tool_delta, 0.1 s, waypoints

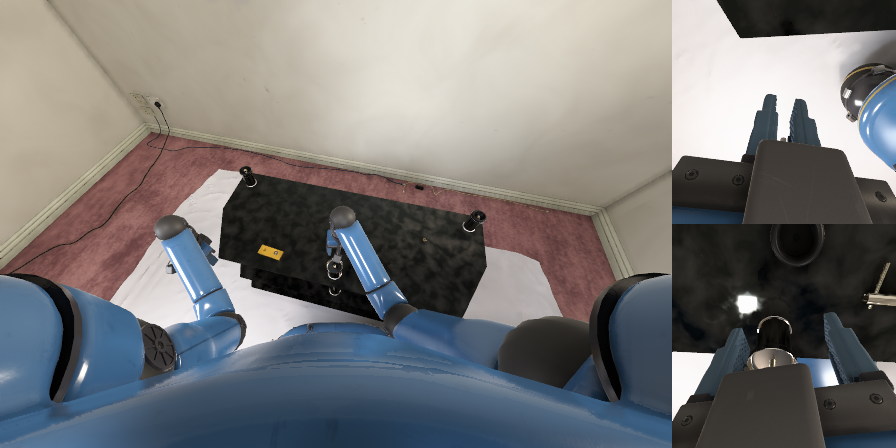R 19 775 356, 0 100 0, 100 0 1, 75. L -450 755 311, 0 100 0, 88 0 -47, 16. Base. Head 0 58. Camera 1318, 0 85 52, 100 0 0

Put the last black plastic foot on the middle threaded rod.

R547521521500501499500 L501499500500500501500 B500500500 E505500
